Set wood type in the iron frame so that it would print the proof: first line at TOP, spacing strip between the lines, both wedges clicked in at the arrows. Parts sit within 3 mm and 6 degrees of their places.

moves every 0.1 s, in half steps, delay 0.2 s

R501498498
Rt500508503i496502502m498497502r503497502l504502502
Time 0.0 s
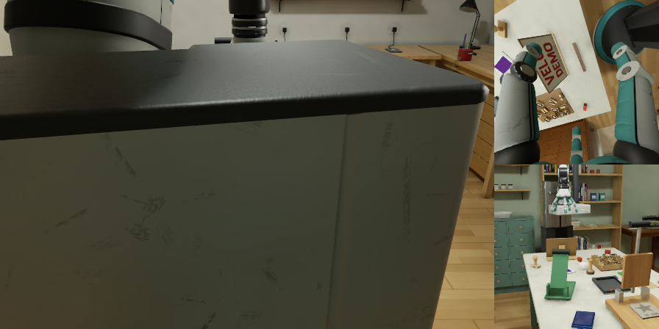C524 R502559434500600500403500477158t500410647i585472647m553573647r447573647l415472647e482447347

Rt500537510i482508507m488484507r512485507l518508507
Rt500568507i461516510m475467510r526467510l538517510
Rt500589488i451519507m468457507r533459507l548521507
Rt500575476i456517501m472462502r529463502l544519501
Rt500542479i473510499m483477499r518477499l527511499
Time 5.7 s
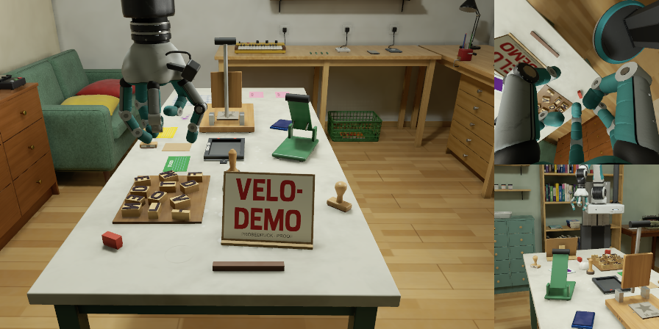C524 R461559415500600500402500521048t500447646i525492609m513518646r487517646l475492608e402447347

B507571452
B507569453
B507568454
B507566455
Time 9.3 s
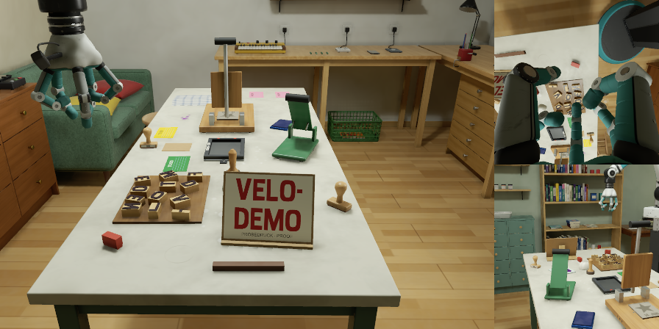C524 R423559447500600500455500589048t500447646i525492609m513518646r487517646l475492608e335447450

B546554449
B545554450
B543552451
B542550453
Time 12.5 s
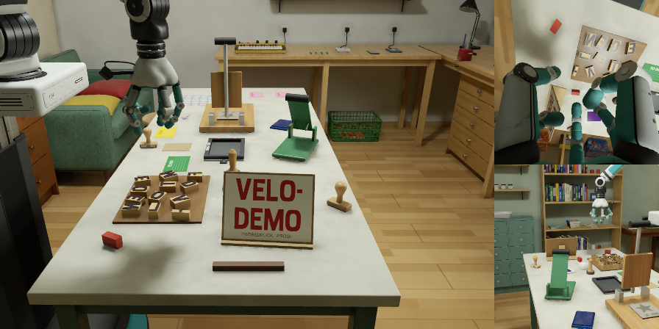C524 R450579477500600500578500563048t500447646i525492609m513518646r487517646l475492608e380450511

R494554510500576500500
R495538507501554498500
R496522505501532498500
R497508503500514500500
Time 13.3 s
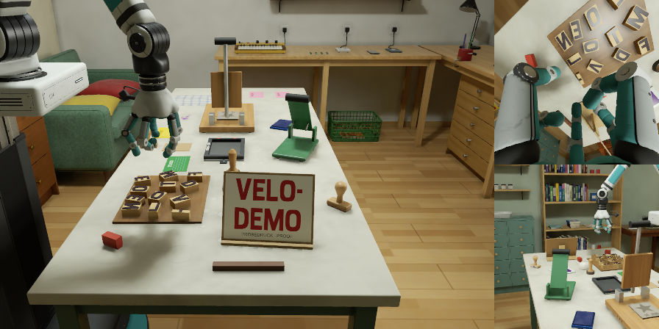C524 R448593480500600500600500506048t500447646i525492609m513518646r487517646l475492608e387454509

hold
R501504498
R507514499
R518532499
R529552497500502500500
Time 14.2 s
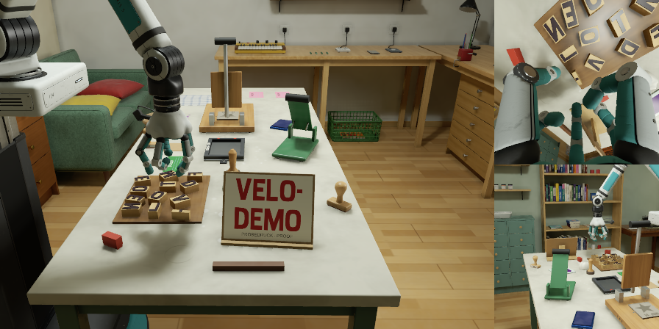C524 R458610479499600500600501505048t500447646i525492609m513518646r487517646l475492608e402465503

R516558498
R504538500
R500518500
R498506499
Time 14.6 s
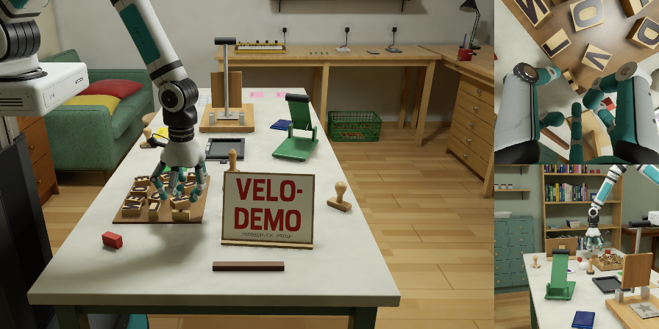C524 R463623479500600500600500504048t500447646i525492609m513518646r487517646l475492608e411475500

R497500501500500500500
hold
hold
R498510499
R498522499
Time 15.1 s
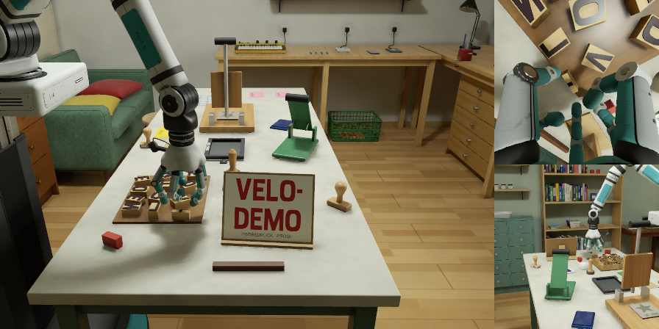C524 R463624479500600500600500504048t500447646i525492609m513518646r487517646l475492608e412476500

R499526502
R499526502
R500518500
R498510499
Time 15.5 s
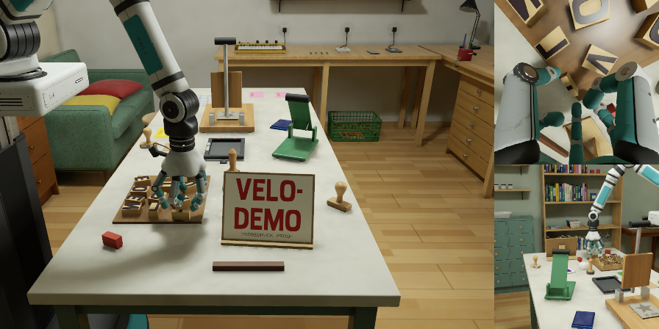C524 R463629479500600500600500504048t500447646i525492609m513518646r487517646l475492608e414480499

hold
hold
hold
Rt500510500r504495500
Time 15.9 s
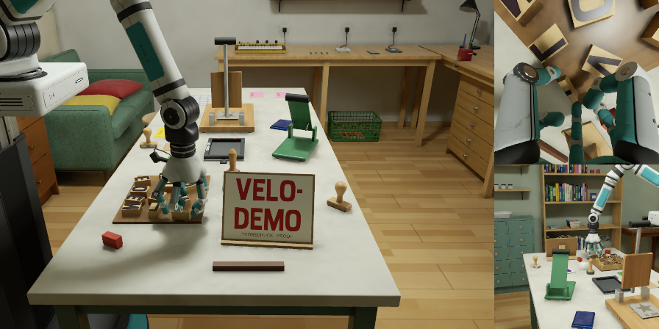C524 R463632479500600500600500504048t500447646i525492609m513518646r487517646l475492608e415481499

hold
Rr504495500
hold
Rt500503500r503495499
Rt500504500r503493499
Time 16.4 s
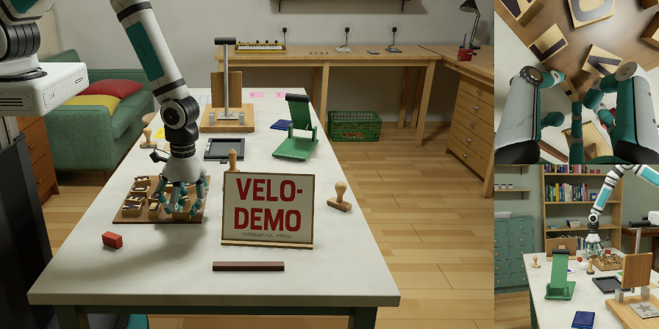C524 R463631479500600500600500504039t500456647i525492609m513518646r491514647l475492608e415481499

Rt500505499r503492498
Rt500507499r503491496
Rt500508498
Rt500509497r500493496
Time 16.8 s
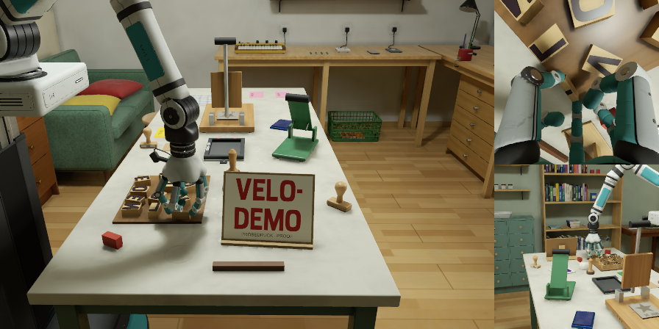C524 R463631479500600500600500504038t500456647i525492609m513518646r492512648l475492608e415481499

hold
hold
R498486499
R498470499
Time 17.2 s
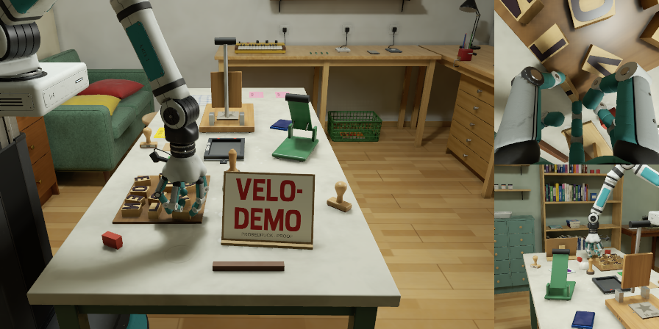C524 R463631479500600500600500504037t500458646i525492609m513518646r491514648l475492608e415481499

R499446502
R499428508
R500422526
R507430546
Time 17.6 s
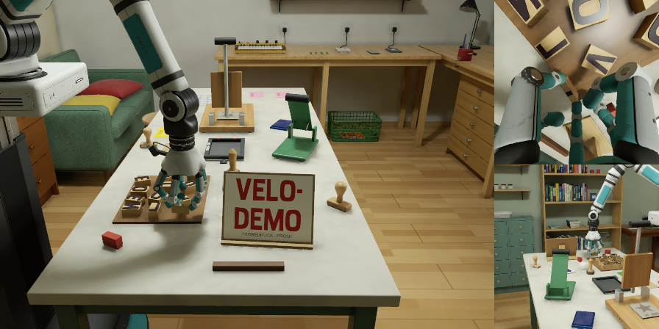C524 R463623479500600500600500504038t500458646i525492609m513518646r490514648l475492608e410473501

R510454574
R514476597502498501500
R516492611
R519496616500498500500
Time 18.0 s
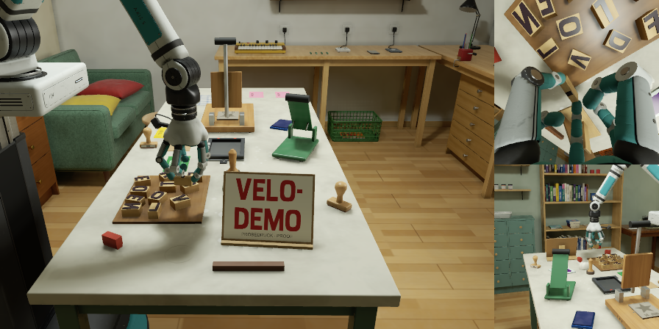C524 R465610492500600500600500504038t500458646i525492609m513518646r490514648l475492608e406466511

R517498620500498500500
R515498619503496499500
R516498617503496499500
R518498618
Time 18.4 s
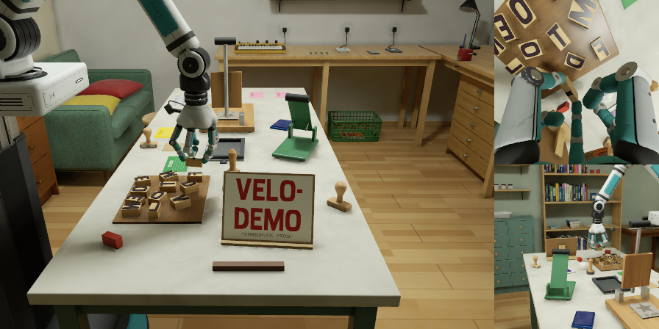C524 R469610518500600499600500506038t500458646i525492609m513518646r490514648l475492608e407466524

R518500618502498501500
R518500618502496501500
R518500618
R516500617
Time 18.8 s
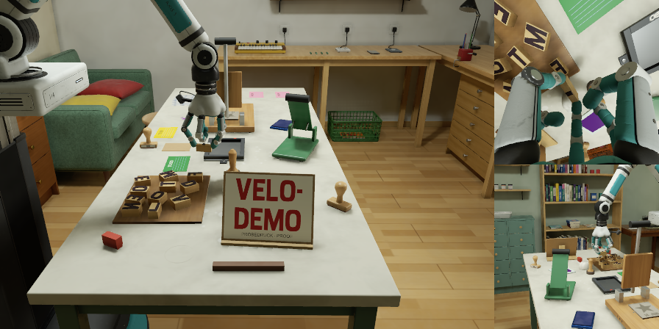C524 R473610545500600500600500508038t500458646i525492609m513518646r490514648l475492608e409469537

R513514608503498499500
R513530594
R511548572
R506558548
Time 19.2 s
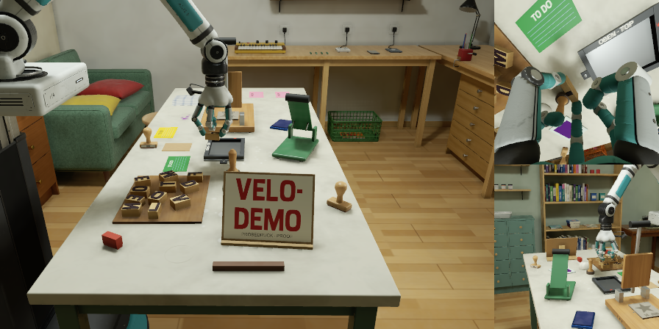C524 R476612571500600500600500510038t500458646i525492609m513518646r490514648l475492608e412475550

R501548522
R500530504501498498500
R499512497
hold
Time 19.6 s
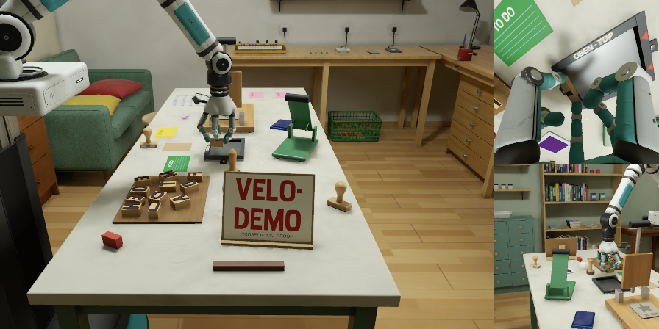C524 R478624580500600500600500510038t500458646i525492609m513518646r490514648l475492608e417483555

hold
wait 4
R499498497
hold
hold
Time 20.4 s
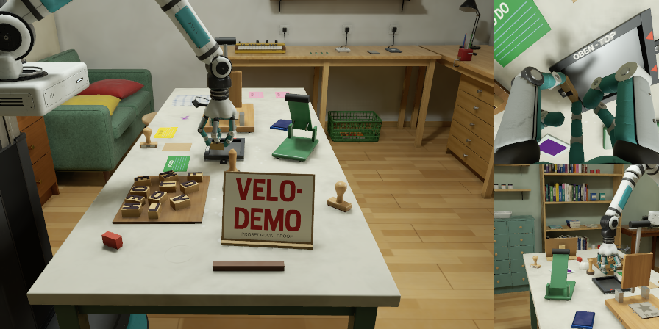C524 R478625580500600500599500511038t500458646i525492609m513518646r490514648l475492608e417484555

R496506500500496500500
R495518502500490500500
R496522500
R496522498
R493514495
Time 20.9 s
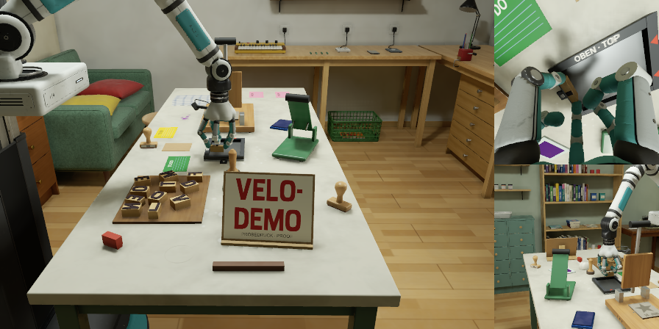C524 R478628580500600500599500515038t500458646i525492609m513518646r490514648l475492608e418486555

R492508494
R492502492
R493502495
hold
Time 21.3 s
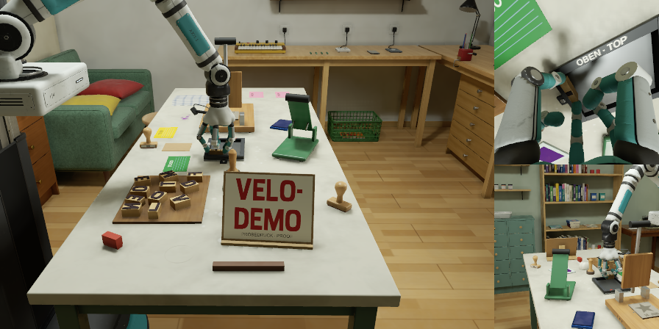C524 R477631579500600500599500515038t500458646i525492609m513518646r490514648l475492608e419487556

R497498497
hold
hold
Rt500488500r498502500
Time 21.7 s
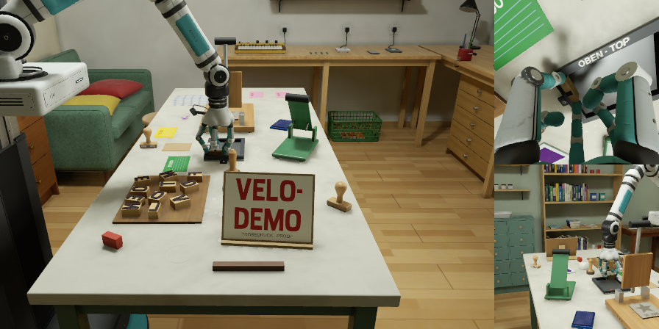C524 R476631579500600500599500515038t500458646i525492609m513518646r490514648l475492608e419487555

Rt500482500r497504500
Rt500482499r496506501
R498498499t500493500r498503500
Rt500503500
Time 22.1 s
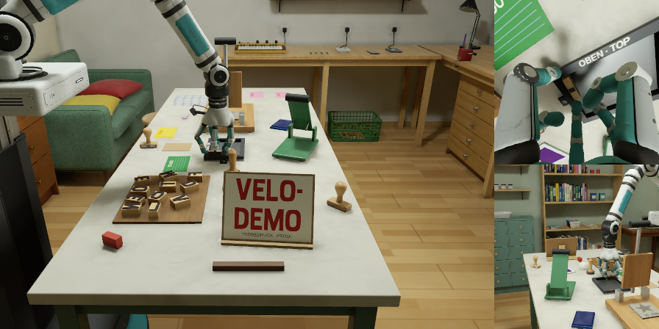C524 R476631579500600500599500515051t500442646i525492609m513518646r488517648l475492608e419487555

Rt500506501r500500499
Rt500505501r500500499
hold
Rt500501500
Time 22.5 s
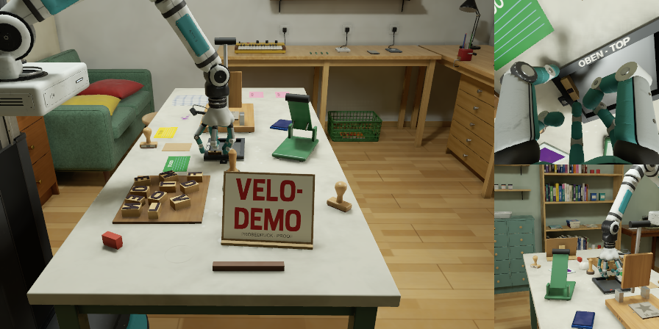C524 R476631579500600500599500515049t500446647i525492609m513518646r487518647l475492608e419487555

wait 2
R498486499
R499472497
R497452497
R495440491500498500500
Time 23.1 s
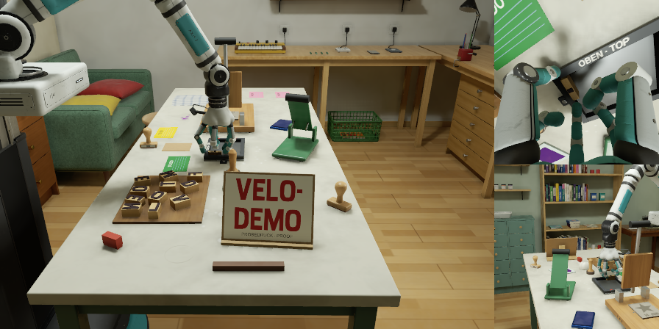C524 R476629579500600500599500515049t500447647i525492609m513518646r487518647l475492608e418485555

R488444478500492500500
R478458458499486502500
R469476435499480502500
R460492414500472500500
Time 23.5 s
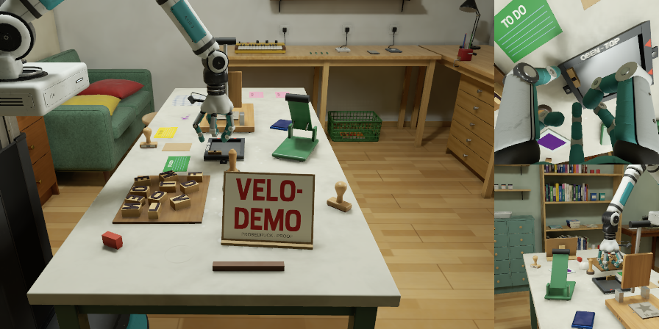C524 R475618576500600500598500519049t500447647i525492609m513518646r487518647l475492608e413476551

R453498400500464500500
R449498394500456500500
R447498393500450500500
R447498393500446500500
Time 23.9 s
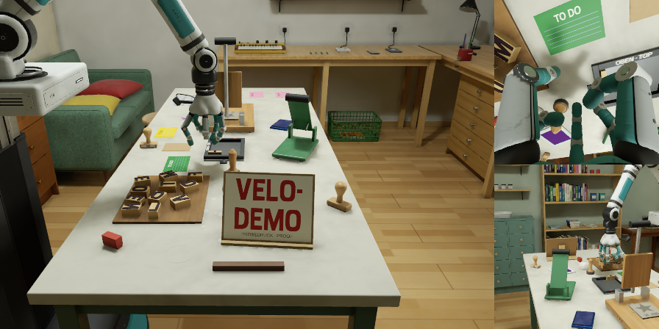C524 R466616557500600500591500542049t500447647i525492609m513518646r487518647l475492608e409469540

R447498393497446501500
R448498391497446501500
R448498391500450500500
R449500394500456500500
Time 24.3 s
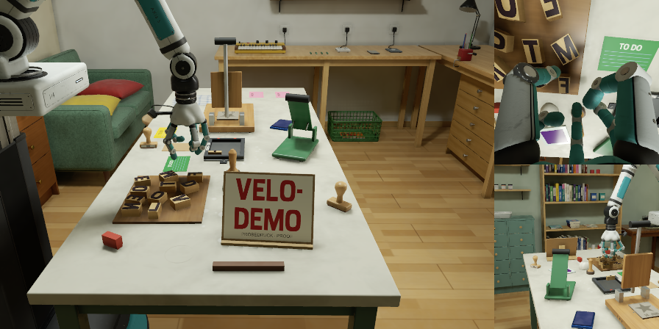C524 R454616533500600500567500575049t500447647i525492609m513518646r487518647l475492608e405464528

R452504402498462499500
R458508413498470499500
R469522435497478501500
R479534457497486501500
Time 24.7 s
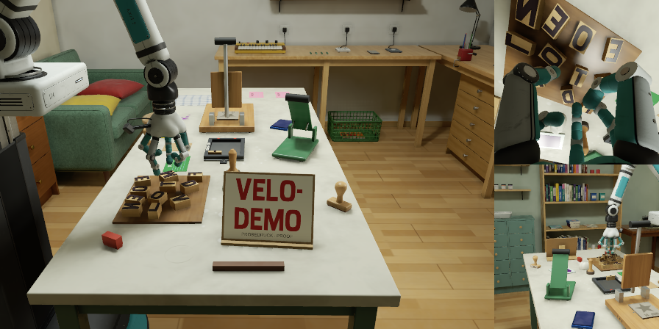C524 R444617510500600501540499592049t500447647i525492609m513518646r487518647l475492608e401462516

R490532478497492501500
R494522493
hold
R498500499
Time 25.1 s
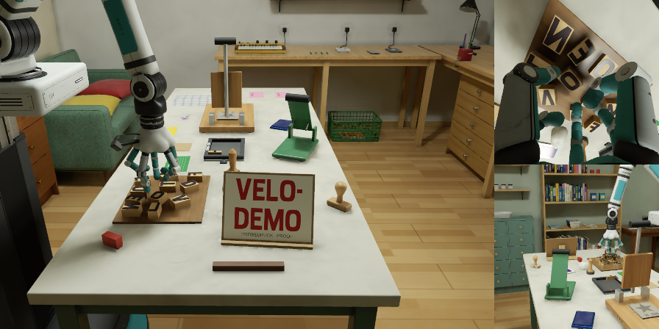C524 R440623502500600500531500595049t500447647i525492609m513518646r487518647l475492608e406466511

hold
hold
hold
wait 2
R499500502
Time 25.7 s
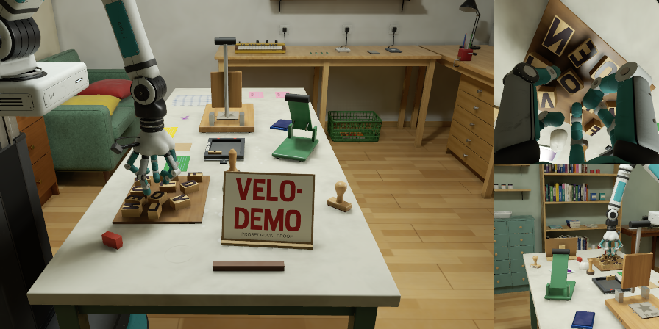C524 R440624502500600500531500595049t500447647i525492609m513518646r487518647l475492608e406466511

hold
hold
hold
R499510497503500499500
R499524497
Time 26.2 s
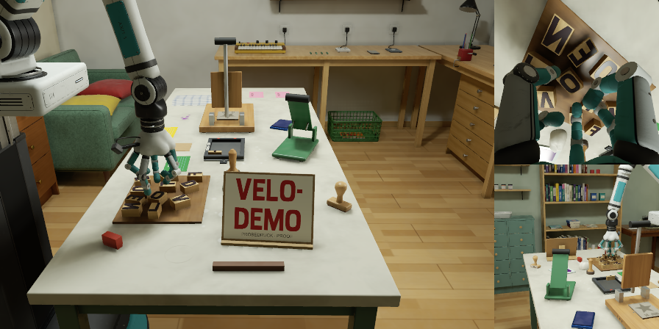C524 R440624503500600500531500595049t500447647i525492609m513518646r487518647l475492608e406466512

R499528497
R500526500
R497518501
R497510501
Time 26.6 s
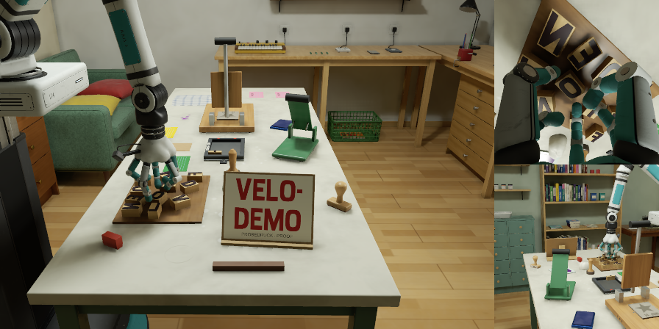C524 R441630502500600501531499595049t500447647i525492609m513518646r487518647l475492608e410471510

R498504499
hold
hold
hold
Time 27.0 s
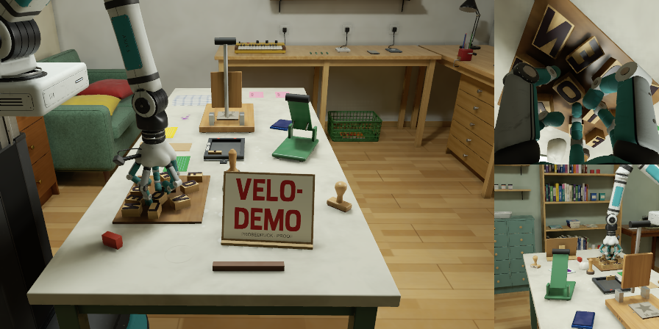C524 R441632502500600501531499595049t500447647i525492609m513518646r487518647l475492608e411472510

Rt500510500m496495500r503495500
hold
Rt500508500m496495500r504494500
Rm498497500
Rt500504500m497495499r503496499
